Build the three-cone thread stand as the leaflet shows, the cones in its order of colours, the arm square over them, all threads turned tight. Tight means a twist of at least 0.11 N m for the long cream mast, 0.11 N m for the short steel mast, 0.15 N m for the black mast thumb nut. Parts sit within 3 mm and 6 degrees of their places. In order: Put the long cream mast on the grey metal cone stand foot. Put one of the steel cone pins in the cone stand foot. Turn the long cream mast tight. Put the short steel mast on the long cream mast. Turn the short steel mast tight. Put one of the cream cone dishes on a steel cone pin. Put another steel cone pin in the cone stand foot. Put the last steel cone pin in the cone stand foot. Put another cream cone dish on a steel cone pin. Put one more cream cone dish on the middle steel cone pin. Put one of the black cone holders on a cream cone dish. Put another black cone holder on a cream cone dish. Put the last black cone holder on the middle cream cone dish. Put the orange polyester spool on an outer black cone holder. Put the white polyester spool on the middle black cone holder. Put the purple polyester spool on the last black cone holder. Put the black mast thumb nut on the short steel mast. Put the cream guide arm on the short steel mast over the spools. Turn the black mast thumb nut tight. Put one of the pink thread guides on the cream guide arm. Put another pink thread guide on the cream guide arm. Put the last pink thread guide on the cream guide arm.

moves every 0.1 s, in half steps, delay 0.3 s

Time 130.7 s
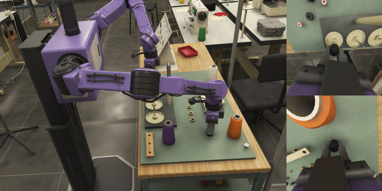C534 R561689449500600500476500403029e495598411 L500665528500600500476500403030e475576601

hold
R498478501500498500500 L500522500
R492456503500494500500 L500544500
R467434516500484500500 L498566501
R434432528500476500500 L498570501
R405438542500472500500 L497558499
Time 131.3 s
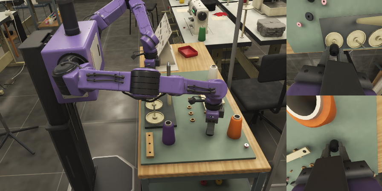C534 R561685449500600500477500403029e495596410 L500668528500600500476500403030e477577601

R391448546500470500500 L499540498
R383458549499470503500 L500520500
R382460550499470503500 L500510500500500500515
R382462550499470503500
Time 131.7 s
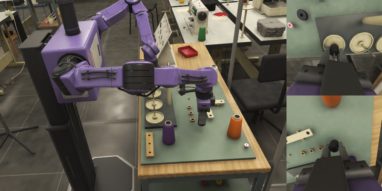C534 R547674456501600500492500400029e490586403 L500679528500600500476500403030e480582599

R382460550499472503500 L500500500
R382462550499472503500
R387462547499472503500 L500496500
R404468540501476502500 L500478500
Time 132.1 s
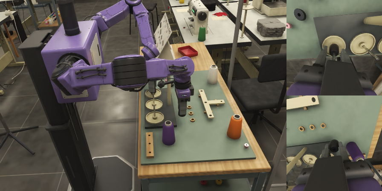C534 R526667464501600499511499401029e485579399 L500680528500600500476500403045e481583598

R428476530501482502500 L500456500
R459488518 L509428499500492500500
L522416497500484500503
L556444493500474500500
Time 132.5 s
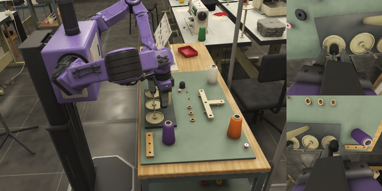C534 R509661472500600500525500403029e482574399 L500677528500600500476500403045e479581599

L589488495500470500500
R502500499 L609526507501466502500
L615540525500466500500
L607542550500466500500
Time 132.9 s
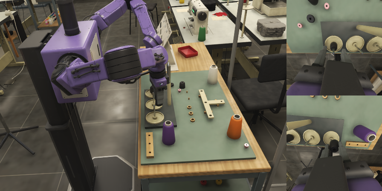C534 R506661473500600500527500404029e483574399 L508667527500600500489500401048e478578598

L600542567502466499503
L592542577502468499500
L587540576502470499500
L572534565499476498500
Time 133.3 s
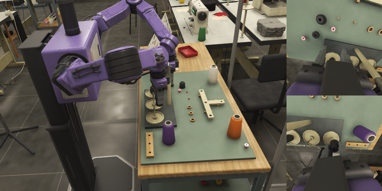C534 R507661473500600500527500404029e482574399 L528674534500600500510500400051e482583596

L554524546499482498500
L528514527
L512506511502496499500
hold
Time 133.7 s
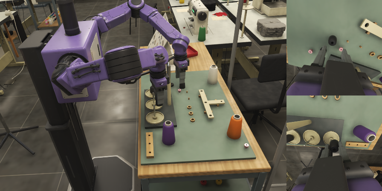C534 R507661473500600500527500404029e482574399 L542680547499600499526500404051e484589596

hold
L500500500
R498500501 L500504500
R488500508 L498518501
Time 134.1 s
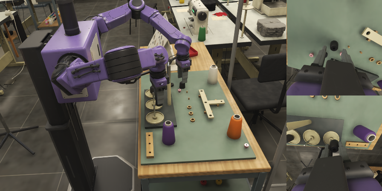C534 R507661473500600500527500404029e482574399 L542681547500600500527500404051e484590596

R477500513 L498536501
R468502517 L498542501
R468506517 L500536500500500500491
R477510513 L500522500
